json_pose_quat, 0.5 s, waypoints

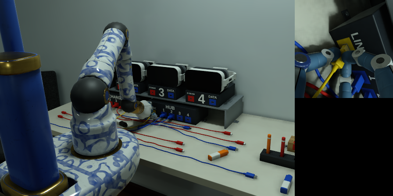R 636 210 31, 85 17 -50, 40 -81 42, 6, tips 0 -14 145, 4 3 142, -11 10 146. Base. Camera -518 -651 612, 75 57 -33, 59 -81 -6
{"arm": {"position": [0.636, 0.210, 0.031], "rotation": [0.078, 0.813, 0.297, 0.495], "gripper": 0.006, "thumb": [0.000, -0.014, 0.145], "index": [0.004, 0.003, 0.142], "middle": [-0.011, 0.010, 0.146]}, "base": [0.000, 0.000, 0.000]}

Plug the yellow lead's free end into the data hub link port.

{"arm": {"position": [0.641, 0.216, 0.029], "rotation": [0.131, 0.839, 0.210, 0.485], "gripper": 0.000, "thumb": [0.000, -0.002, 0.139], "index": [-0.005, -0.002, 0.136], "middle": [0.006, -0.003, 0.135]}}
